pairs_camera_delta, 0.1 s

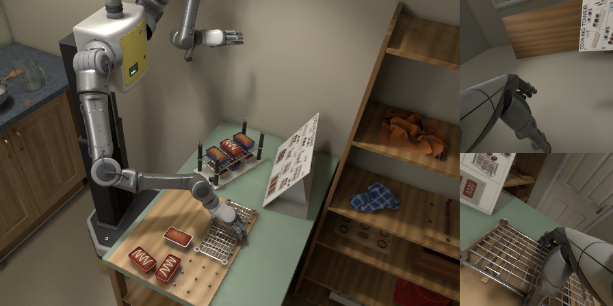R -7 295 1514, -1 69 72, 90 33 -30, 104, tips 8 -14 130, 25 119 130, 6 120 131, -11 120 128. L -7 -490 1664, 51 -20 84, -86 -5 51, 104, tips 9 10 133, 25 -112 135, 6 -113 135, -11 -113 131. Camera 1245, 7 -75 -66

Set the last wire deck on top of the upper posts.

R: position x=+0 y=+0 z=-1 rotation rx=+0.1 ry=-0.1 rz=+0.2 grip=-1 thumb thumb_x=-2 thumb_y=+17 thumb_z=+3 index index_x=-1 index_y=-11 index_z=+3 middle middle_x=+0 middle_y=-5 middle_z=+1 ring ring_x=+0 ring_y=-3 ring_z=+1 | L: position x=+0 y=+0 z=+0
